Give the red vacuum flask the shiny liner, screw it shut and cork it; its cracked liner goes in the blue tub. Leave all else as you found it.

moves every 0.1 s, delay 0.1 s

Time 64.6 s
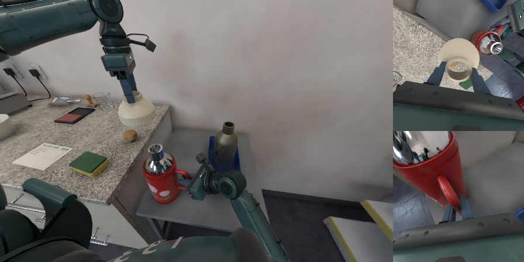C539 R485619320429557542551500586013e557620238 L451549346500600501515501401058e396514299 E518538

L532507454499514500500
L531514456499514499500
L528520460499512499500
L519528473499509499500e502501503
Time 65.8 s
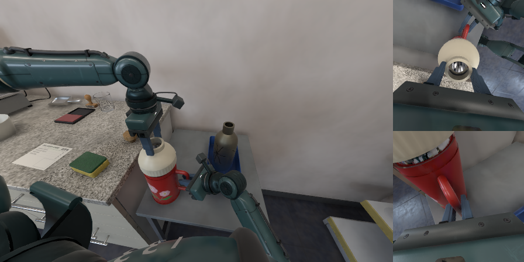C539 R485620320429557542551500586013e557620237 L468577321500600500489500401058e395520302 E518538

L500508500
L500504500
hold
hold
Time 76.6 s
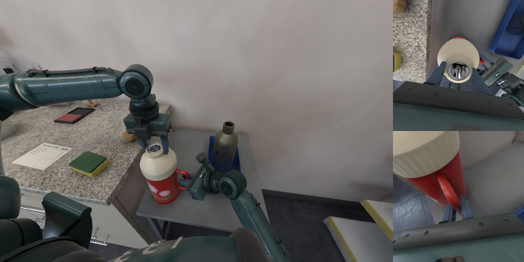C539 R485619320429557542551500586013e557620237 L467582321500600500594500466057e395531305 E518538

L500501499501556500500e499501499
L500501500500556500500
L500501500500548500500
L500500500501526500500
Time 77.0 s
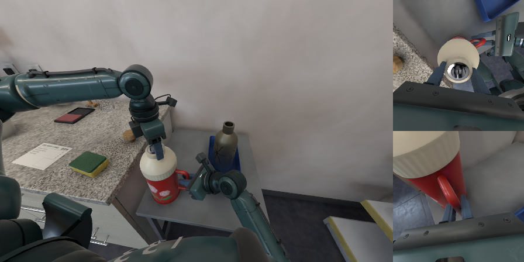C539 R485619320430557542551500586013e557619238 L467582321500600500543500410057e394532305 E518538

L500500500501508500500
L501500500
hold
L500500500501500500512
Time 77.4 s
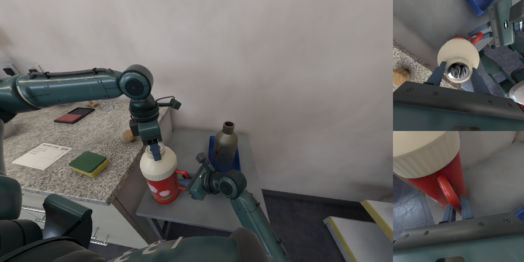C539 R485619320429557542551500586013e557619238 L467582321500600500537500407057e395532306 E518538

hold
hold
hold
L500500500500491500500
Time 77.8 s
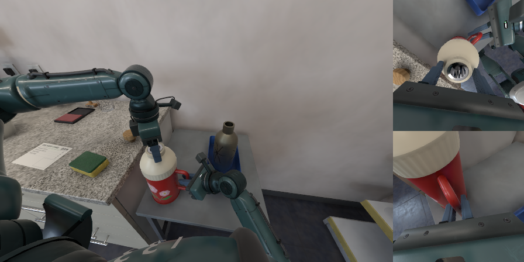C539 R485619320430557542551500586013e557619238 L467582321500600500536500407069e394532305 E518538

L500500500500470500500
L500500500500452499500e499496498
L500500500500445499500
L500500500500444500500
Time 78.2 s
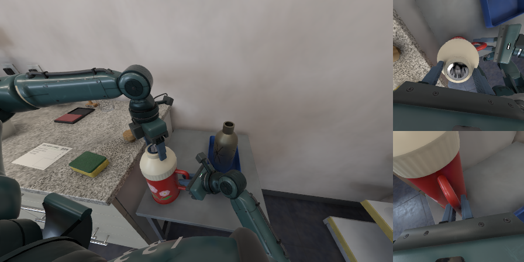C539 R485619320430557542551500586013e557619238 L467582321500600500583500444069e394531305 E518538

L500500500500443500500e501497500
L500500500500443499500
L500500500500444499500
L500500500500444500500e500495499
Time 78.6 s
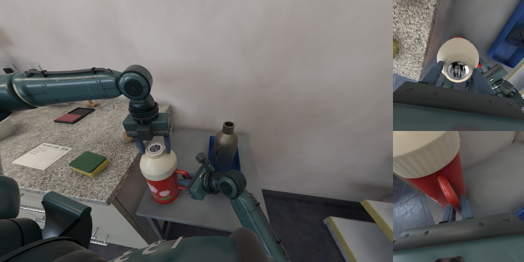C539 R485619320430557542551500586013e557619238 L467582321500600500597500524069e394530305 E518538

L500500500500443500500
L500500500500452500500
L500500500499474500500
L500500500499492500500
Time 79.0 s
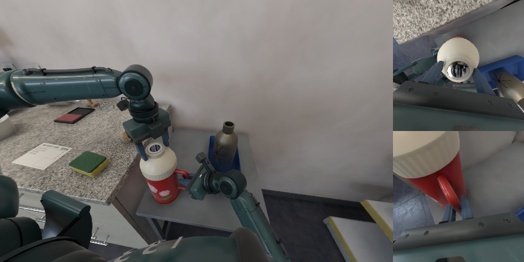C539 R485619320430557542551500586013e557619238 L467582321500600500563500577069e395529305 E518538

L500500500500499500500
L500500500500500500475
hold
hold
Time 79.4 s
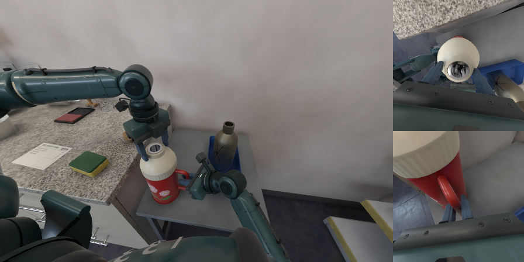C539 R485619320430557542551500586013e557619238 L467582321500600500562500578061e395529305 E518538

hold
hold
hold
L500500501500505500500
L500501501500516500500
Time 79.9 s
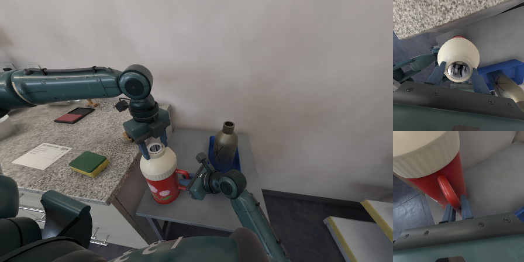C539 R485619320430557542551500586013e557619238 L467582321500600500563500578057e395529305 E518538

L500501500501525500500e499499499
L500501500501529500500
L501501501500529500500
L501501501500526500500
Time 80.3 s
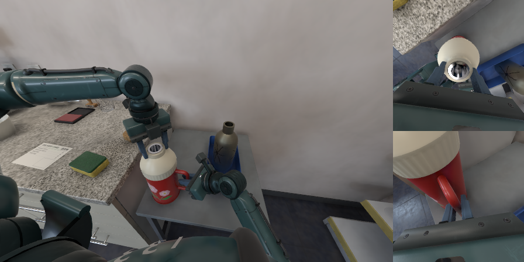C539 R485619320430557542551500586013e557620238 L467582321500600500586500550057e395529305 E518538

L501501500501524500500
L500501500501524500500
L500501500500524500500
L501501501500524500500e500499500
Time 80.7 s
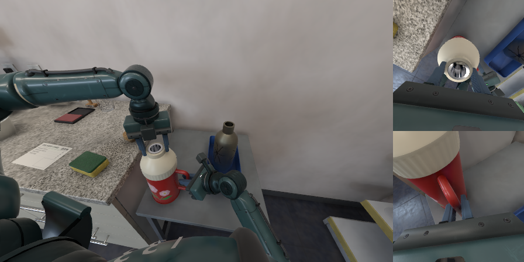C539 R485619320430557542551500586013e557620237 L467582321500600500599500517057e394530305 E518538

L501501500500524500500
L501501499500525500500
L500501498500522500500
L500501498500514500500
